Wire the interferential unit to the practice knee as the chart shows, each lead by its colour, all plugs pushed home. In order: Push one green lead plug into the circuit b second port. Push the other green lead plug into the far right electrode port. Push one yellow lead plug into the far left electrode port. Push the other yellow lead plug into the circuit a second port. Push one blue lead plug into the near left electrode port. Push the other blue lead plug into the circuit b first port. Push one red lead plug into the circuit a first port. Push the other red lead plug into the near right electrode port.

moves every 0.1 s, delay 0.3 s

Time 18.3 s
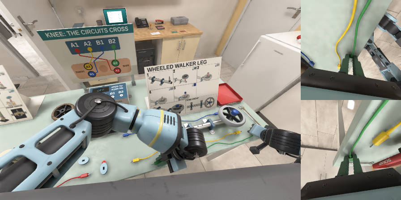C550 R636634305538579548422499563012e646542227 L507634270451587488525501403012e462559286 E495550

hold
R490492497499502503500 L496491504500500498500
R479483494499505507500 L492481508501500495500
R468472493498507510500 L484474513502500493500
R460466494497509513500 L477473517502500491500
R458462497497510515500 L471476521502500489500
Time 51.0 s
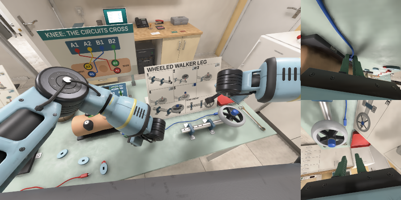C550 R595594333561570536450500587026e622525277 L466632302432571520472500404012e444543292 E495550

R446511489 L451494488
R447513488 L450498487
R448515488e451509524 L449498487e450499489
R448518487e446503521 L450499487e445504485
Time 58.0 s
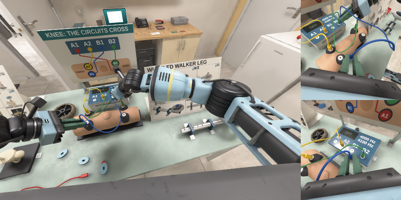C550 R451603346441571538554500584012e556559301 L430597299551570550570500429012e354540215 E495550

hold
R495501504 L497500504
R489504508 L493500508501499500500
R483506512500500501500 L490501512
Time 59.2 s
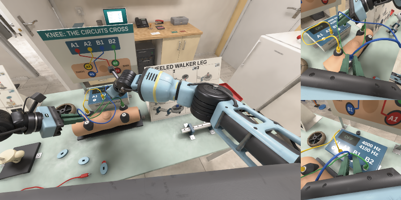C550 R442609353440570538554500584012e544561298 L424599306551569551571500429012e354539217 E495550

R500515500 L500516500
R500514500 L500515500
R500515500 L500515501
R500515500
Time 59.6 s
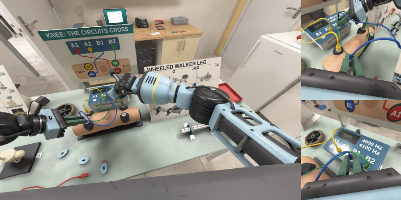C550 R442613354440569539554500584012e543563298 L424603307551569552571501429012e354540219 E495550

R500512500
hold
hold
hold
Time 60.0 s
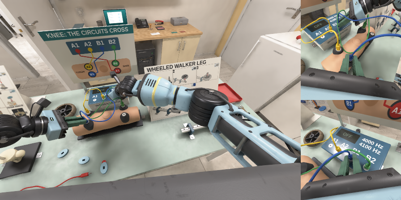C550 R442614354439568540554499584012e542565298 L424605307551568553571501429012e354541220 E495550

R500506500 L500507500
R501502499 L500502499
R501500499 L500500499
R501498499 L500499499
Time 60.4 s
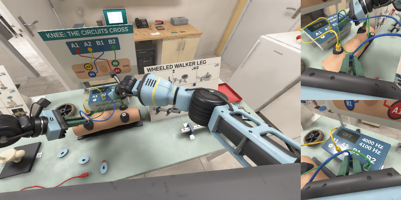C550 R442614354439568540554500584012e542565298 L424605307551568553571501429012e354541220 E495550

L500498499
hold
hold
R501499499500500500511 L500499498500500500511
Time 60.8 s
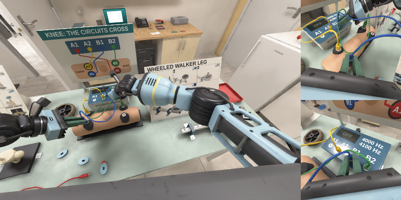C550 R442614353440570539554500584012e543564297 L424604306551569551571500429012e354540218 E495550

hold
L500500499
R501500499499500499500 L499500500
R507494496499500498500 L493494495499502504500
R514485491498500497500 L488487489498504508500
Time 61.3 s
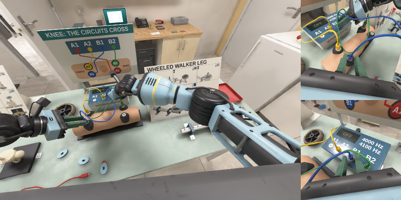C550 R442614353440570539554500584023e543564297 L424604306551569551571500429023e354540219 E495550

R521474487497499493500e521478510 L486482486497506512500
R524466484495498490500 L485481489497508514500
R525463483494498489500 L484482495497509516500
R525464482493498488500 L483484502496508516500
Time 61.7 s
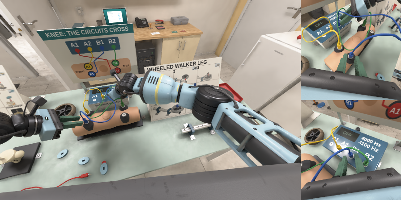C550 R445611351442572537554500584023e547562298 L422601303548573549569503427023e354540215 E495550

R526464480493498487500 L484484506496508516500
R526466476493498486500 L484483507497509516500
R526469472493498486500 L483483507497508516500
R526471468493498487500 L483483507496508516500
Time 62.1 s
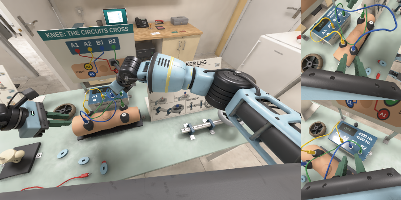C550 R456596344453583530552498586023e555549302 L415593301536584540558513419023e354538215 E495550

R526475465493499487500e506487500 L483483508496508516500e504485520
R525478462493499487500e505476499 L483482508497508516500
R524481461493498487500 L483482508497508516500
R524481460493498487500 L483482508497508516500
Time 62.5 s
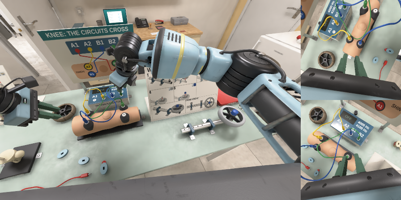C550 R467582333469593521548496587023e559537304 L408586304520593532542521412023e355534222 E495550

R524482458493498487500 L483481509497508516500
R524482458493498486500 L483482509496508517500
R523485456492498486500 L483482509496508517500
R521488454492498485500e495474495 L482481509497508516500
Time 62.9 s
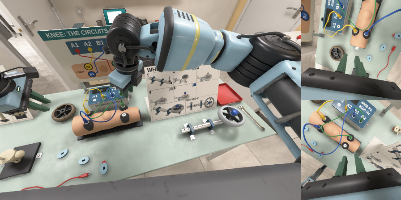C550 R478573316487598512546496589023e561528303 L400578308502597526525524406023e357529230 E495550

R519494453492498485500e492466492 L482481509497508516500e502494507
R516499454492499485500e488472492 L482481509497508516500e507486511
R513507454492499485500e481479492 L483481510496508516500
R509514455492498485500e476486493 L483479510497508516500
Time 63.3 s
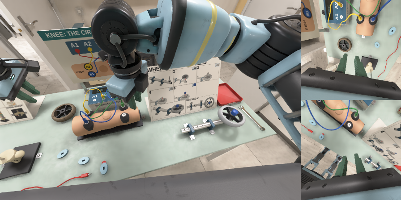C550 R488566298506600502542496591023e561520301 L393570311481596521507523403023e359524236 E495550

R504522458492498485500e470499496 L483480509497508516500
R500527461492498486500 L483480509497508516500
R498531464493498487500 L483480510497509516500
R497533467494499488500 L483481510497508516500
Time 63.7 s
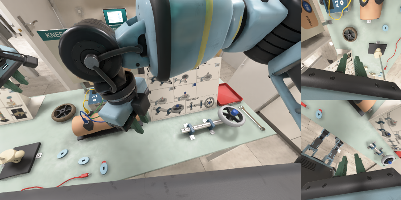C550 R494568278528596492539497592023e554510298 L385561315462590520490518402023e362518241 E495550

R495537476494499488500 L483482510497508516500
R494537489494499488500 L485487509497508515500
R494529502495499492500 L489498507498506511500
R495517510498499496500 L494508505499503507500
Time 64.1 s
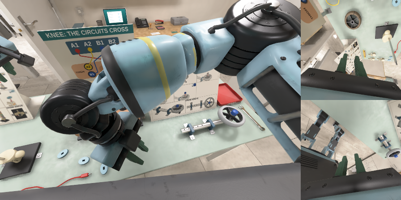C550 R494582262547587483536498593023e538517297 L378553320444580522474509404023e365515244 E495550

R498508510 L498509502
R499503505500500500500
L500501500
R500500500
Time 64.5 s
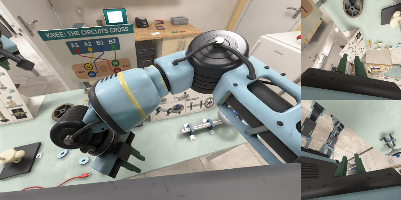C550 R491594261558579479534500594023e529527296 L373551323434571525465500406023e366514245 E495550

hold
hold
hold
Re502508502
Re504519504
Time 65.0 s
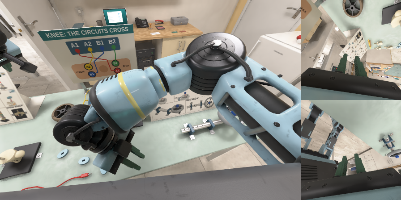C550 R491595263558579479534500594023e529528296 L373552323433570525465500406023e366515245 E495550

Re504526504
Re504524503
hold
hold
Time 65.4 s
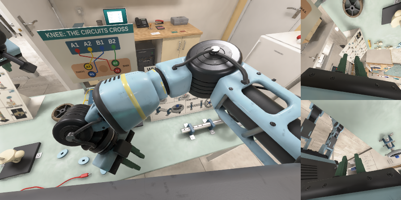C550 R491594262558579479534500594023e530531297 L373552323433570525465500406023e366515245 E495550

hold
hold
B500500502
B500502509
B500506521
